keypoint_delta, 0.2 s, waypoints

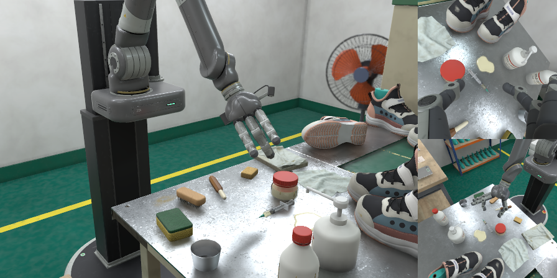R 162 403 975, 50 76 -42, -17 -39 -91, 81, tips 0 -61 176, 30 124 157, 0 43 174, -30 124 157. Camera 1351, 0 35 94, 100 -1 0

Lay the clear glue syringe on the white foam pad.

R505512477481499510518533561t500516493i500500500m500482486r500500500
